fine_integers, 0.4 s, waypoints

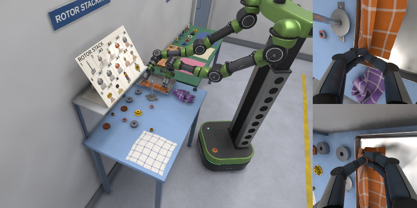R 812 -203 61, 40 19 -90, -36 -87 -34, 0, tips 0 -5 141, 12 7 144, -12 7 144. L 640 -111 60, 27 26 -93, -42 -84 -36, 0, tips 0 5 142, 12 -5 144, -12 -7 144. Base. Camera 815 1207 1153, -6 -71 -70, -100 6 2
81174,-20295,6059,-27421,6304,-5174,0,0,-509,14117,1152,716,14377,-1151,685,14375,63957,-11078,6043,-27174,6751,-2926,0,0,533,14171,1152,-478,14390,-1151,-702,14448,0,0,0

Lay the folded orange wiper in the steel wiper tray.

80620,-21285,5051,-27408,6279,-5168,0,0,1085,13219,1151,-619,13764,-1151,-615,13769,63235,-12266,5057,-27174,6758,-2946,0,0,-1110,13221,1151,767,13757,-1152,781,13725,-2,-13,2
